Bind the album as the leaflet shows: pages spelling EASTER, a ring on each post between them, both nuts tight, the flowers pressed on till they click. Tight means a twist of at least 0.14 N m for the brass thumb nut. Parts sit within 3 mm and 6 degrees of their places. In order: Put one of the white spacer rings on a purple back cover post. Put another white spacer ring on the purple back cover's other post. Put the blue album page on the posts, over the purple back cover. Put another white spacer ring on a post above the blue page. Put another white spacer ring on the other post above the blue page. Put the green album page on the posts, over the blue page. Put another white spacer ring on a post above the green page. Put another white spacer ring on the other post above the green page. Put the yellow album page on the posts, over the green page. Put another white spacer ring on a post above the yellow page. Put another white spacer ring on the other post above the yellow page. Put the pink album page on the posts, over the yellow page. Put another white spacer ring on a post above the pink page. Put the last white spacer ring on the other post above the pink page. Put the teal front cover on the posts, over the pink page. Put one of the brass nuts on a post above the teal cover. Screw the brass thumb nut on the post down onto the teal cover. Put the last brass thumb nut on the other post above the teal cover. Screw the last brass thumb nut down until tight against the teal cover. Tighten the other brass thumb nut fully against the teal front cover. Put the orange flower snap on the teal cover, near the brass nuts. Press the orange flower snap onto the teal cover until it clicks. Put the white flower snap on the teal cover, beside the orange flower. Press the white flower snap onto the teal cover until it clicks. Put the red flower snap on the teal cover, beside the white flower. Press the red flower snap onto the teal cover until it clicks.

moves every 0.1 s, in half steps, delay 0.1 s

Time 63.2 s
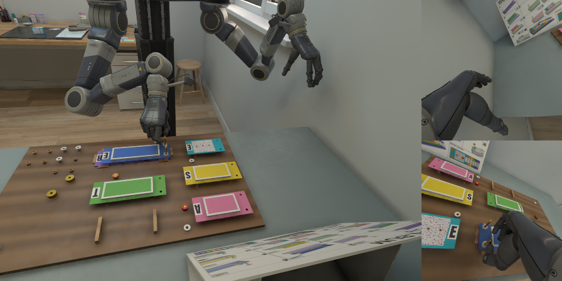C538 R474614390513599498485500401013t517527607i517567608m506543574r490540566l478540559e402600416 L587571435503600497444504583096t515512623i521394624m504394625r487393622l472396602e571586499

R471486410502480508500l501499501e459468480
R470496406499478506500e459472488
R470498406499478506500
R470498408499478506500
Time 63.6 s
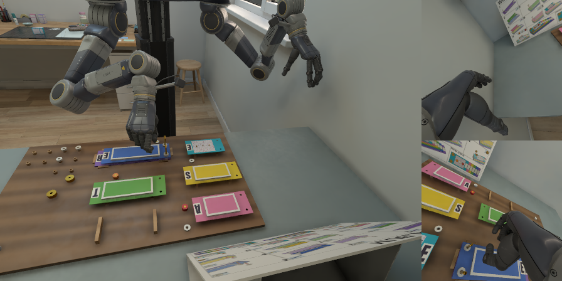C538 R468610371508600500500500400013t517527607i517567608m506543574r490541566l479539560e394592411 L587571435503600497444504583096t515512623i521394624m504394625r487393622l472396602e571586499

R470500408497478507500
R471502412497480507500
R476504425497484505500e487474486
R482506445497488503500
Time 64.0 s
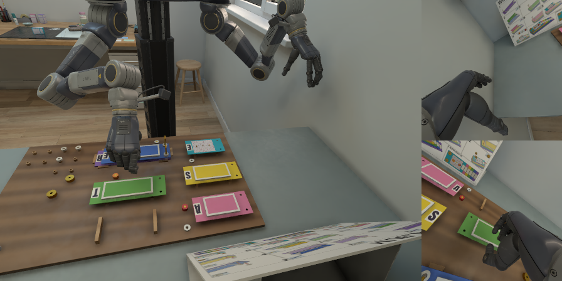C538 R461610349501600501518501402013t517527607i517567608m506543574r490540566l479539560e388585407 L587571435503600497444504583096t515512623i521394624m504394625r487393622l472396602e571586499

R490512471498492502500
R496514493
R498510500498498500500
hold
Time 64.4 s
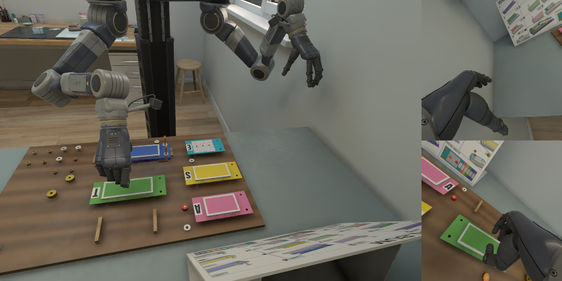C538 R459612343500600501522501403013t517527607i517567608m506543574r490540566l479539560e388584407 L587571435503600497444504583096t515512623i521394624m504394625r487393622l472396602e571586499

hold
hold
Rt500499502i499502504m500500502
Rt501491510i500512513m499502516
Rt502479517i500526517m498518538
